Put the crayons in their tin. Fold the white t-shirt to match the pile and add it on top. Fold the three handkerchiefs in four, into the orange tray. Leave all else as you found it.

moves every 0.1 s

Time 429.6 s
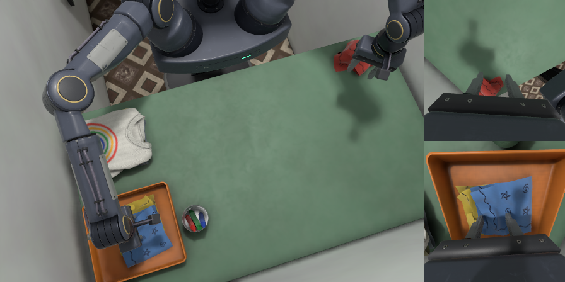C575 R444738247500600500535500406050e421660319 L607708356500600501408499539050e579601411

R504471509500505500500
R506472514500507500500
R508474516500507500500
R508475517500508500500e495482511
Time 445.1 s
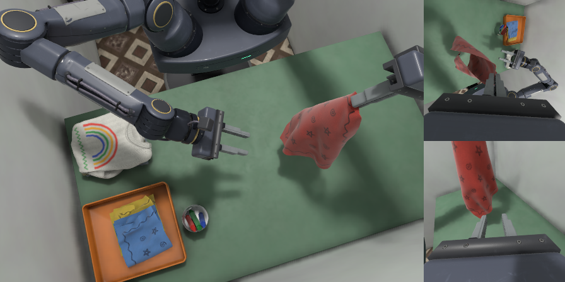C575 R522685297587547488486500401033e404641341 L565635304443582493419443490002e570612377

hold
hold
hold
hold
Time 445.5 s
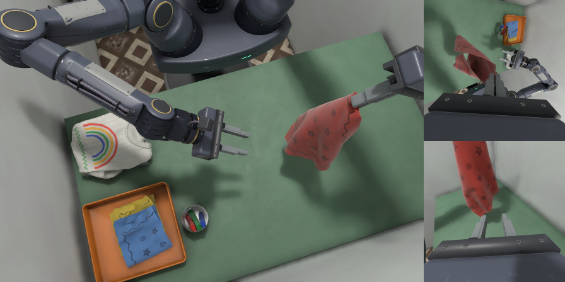C575 R522685297587547488486500401033e404641341 L565635304443582493419443490002e570612377

hold
hold
hold
hold
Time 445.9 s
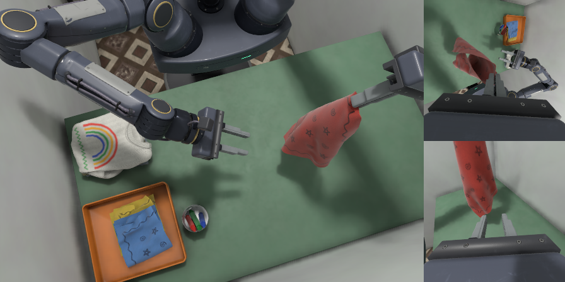C575 R522685297587547488486500401033e404641341 L565635304443582493419443490002e570612377

hold
hold
hold
hold
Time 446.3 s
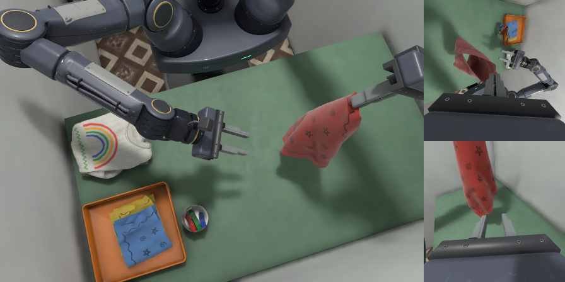C575 R522685297587547488486500401033e404641341 L565635304443582493419443490002e570612377

hold
hold
hold
hold
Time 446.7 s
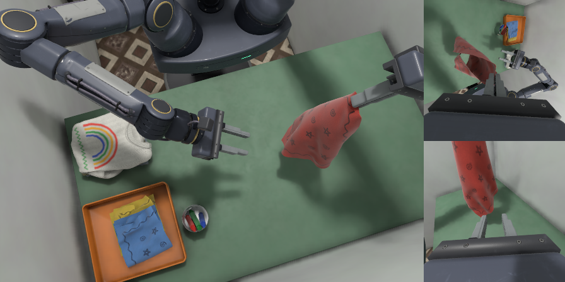C575 R522685297587547488486500401033e404641341 L565635304443582493419443490002e570612377

hold
hold
hold
hold
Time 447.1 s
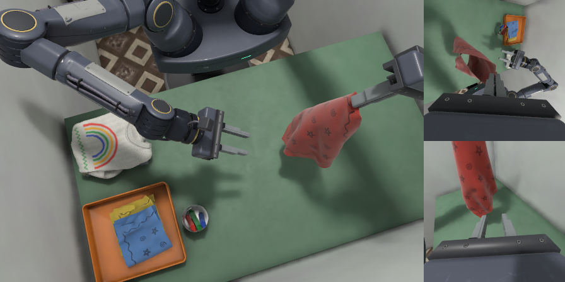C575 R522685297587547488486500401033e404641341 L565635304443582493419443490002e570612377

hold
hold
hold
hold
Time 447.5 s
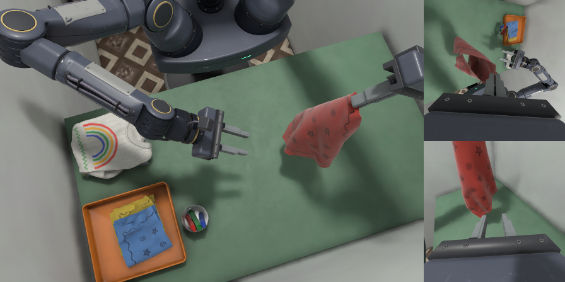C575 R522685297587547488486500401033e404641341 L565635304443582493419443490002e570612377

hold
hold
hold
hold
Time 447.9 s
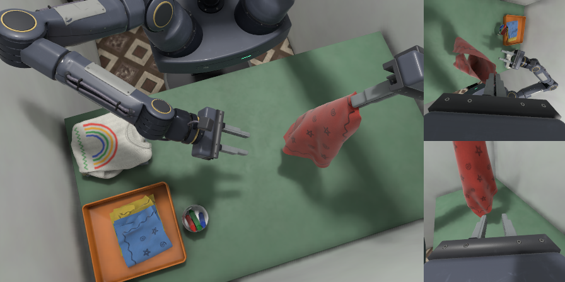C575 R522685297587547488486500401033e404641341 L565635304443582493419443490002e570612377

hold
hold
hold
hold
hold
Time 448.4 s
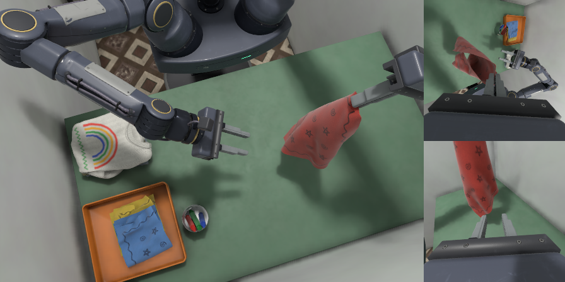C575 R522685297587547488486500401033e404641341 L565635304443582493419443490002e570612377

L500500502
R500500501500499500500 L500501502500501498500
L500502504500503496500
R500500501500498500500 L500503505500504494500
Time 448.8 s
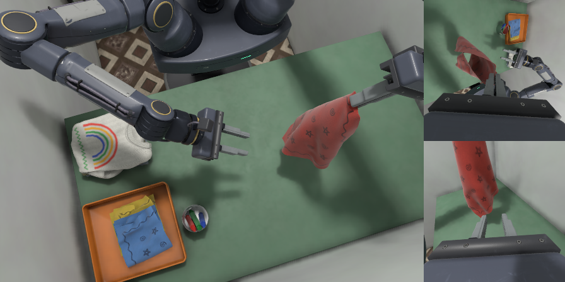C575 R522685296588547489488501401033e404641341 L565636304446584495416446492002e570611377

R500500501499497500500 L500504506500505491500
R501500500499497500500 L500505506499506489500
R501500499500497500500 L499507507499507488500
R500501500500497500500 L500507508500508487500e484496503
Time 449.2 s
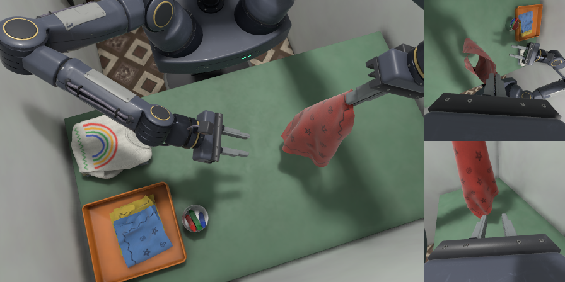C575 R522686296588547493492500400033e404644339 L565639307461592499408461501002e565610378

R500501500500496500500 L500507509500509487500e483496503
R501500500500496500500 L499507508500509487500
R501500500500497500500 L500505507499509489500
R501500500500497500500 L501504507498511491500
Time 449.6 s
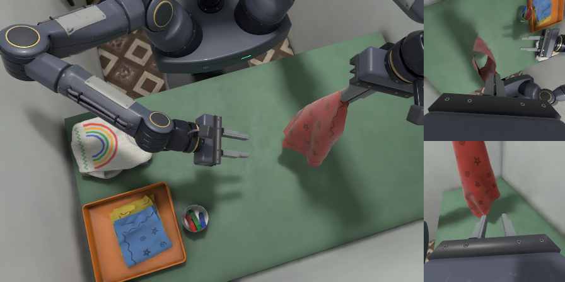C575 R522686295588547498498500400033e404647337 L565642309478598502404478515002e559608380

R501500500500496500500 L501502507498513493500
R501501501500496500500 L501502506498513494500
R501501500500497501500 L501501505498514495500
R502500500500497501500 L501499505497515496500
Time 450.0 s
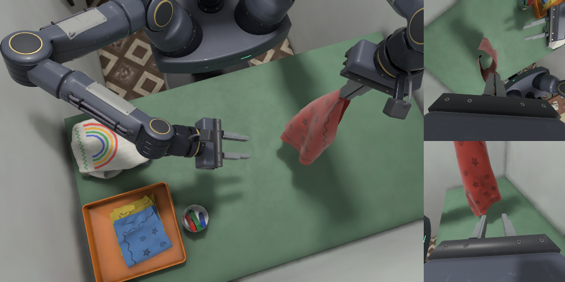C575 R522687295588547503503500400033e405649335 L565643311487599503407486533002e557606383

R502500501500497500500 L501499505497515497500
R501501500500497500500 L501500505497515497500
R501501500499497500500 L501500505498515497500
R501500500499497500500 L501499505498515497500
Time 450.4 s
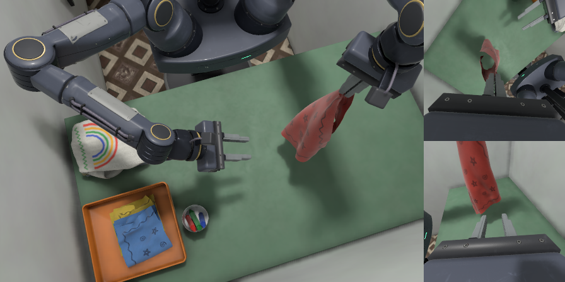C575 R523688295588547507508500400033e406651333 L566643313493600501418493557002e557604387

R501500500500497501500 L501499505497516498500
R502500500500497501500 L502499505497516498500
R502501501500497500500 L502499505498515497500
R501501500500497500500 L501499504498515497500
